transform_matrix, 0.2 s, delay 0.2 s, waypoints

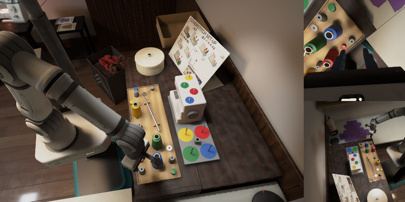R 348 331 1047, 0 0 -100, 70 -72 0, 42. Base. Camera 602 339 1762, -58 15 -80, 31 95 -5
matrix: 0.719 0.695 0.005 0.348 0.695 -0.719 0.001 0.331 0.004 0.002 -1.000 1.047; gripper: 0.042
base: 0.000 0.000 0.000

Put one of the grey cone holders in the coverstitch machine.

matrix: 0.721 0.693 0.005 0.344 0.693 -0.721 0.003 0.331 0.006 0.001 -1.000 1.038
base: 0.001 0.000 0.000
